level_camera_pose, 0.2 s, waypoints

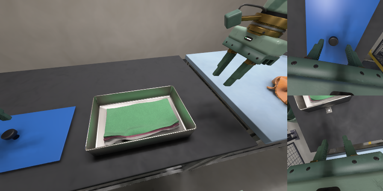R 243 198 258, -18 98 -4, -19 0 98, 40. L -395 265 123, 0 100 0, 19 0 -98, 60. Base. Camera 345, 0 74 68, 100 0 0
R561549315482598496481500598040 L401566281500600500519500402060 B500500500

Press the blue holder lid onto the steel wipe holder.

R561549314482598496481500598040 L401567281499600500518500402050
